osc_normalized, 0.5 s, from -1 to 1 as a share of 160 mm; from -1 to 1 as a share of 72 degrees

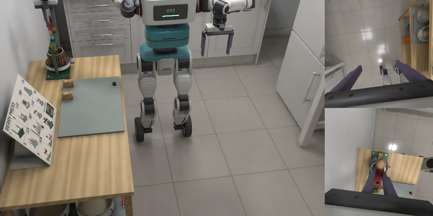R 4 -713 308, 0 0 -100, 2 100 0, 25. L 492 181 335, 0 0 -100, 0 -100 0, 128. Base. Camera 2043 -379 1354, -74 13 -66, 16 99 1

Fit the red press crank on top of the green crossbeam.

[0.002, -0.001, -0.078, 0.000, 0.000, 0.000, 0.84, 0.000, 0.000, 0.000, 0.000, 0.000, 0.000, -1.00, 0.000, 0.000, 0.000]
